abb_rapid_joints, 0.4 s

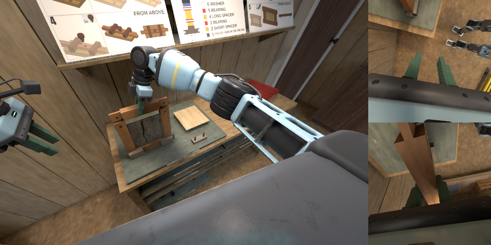R joints 92 5 -69 52 87 -90 126, 571 2 299, -5 33 -94, -99 -16 0, 28. L joints 85 52 -56 112 -84 102 -20, 415 229 365, 5 -23 -97, -98 -19 0, 34. Torso joints 512. Base. Head -20 45. Camera 97 -28 660, 67 -24 -71, -34 -94 0
T_ROB_R: MoveAbsJ [91.6,5.5,-68.6,52.4,87.2,-90.0,126.2], vmax, fine, tool0;
T_ROB_R: g_MoveTo 27.6;
T_ROB_L: MoveAbsJ [85.4,51.8,-55.8,112.3,-84.1,101.7,-19.6], vmax, fine, tool0;
T_ROB_L: g_MoveTo 33.8;
Set_torso [511.9];
Set_base [0.0,0.0,0.0];
Set_head [-20.0,44.9];

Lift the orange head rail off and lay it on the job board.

T_ROB_R: MoveAbsJ [87.6,15.6,-67.0,78.4,87.3,-91.7,141.1], vmax, fine, tool0;
T_ROB_R: g_MoveTo 0.0;
T_ROB_L: MoveAbsJ [85.3,51.9,-55.8,112.3,-84.2,101.7,-19.7], vmax, fine, tool0;
Set_base [-0.1,-0.2,0.0];
Set_head [-19.9,44.9];
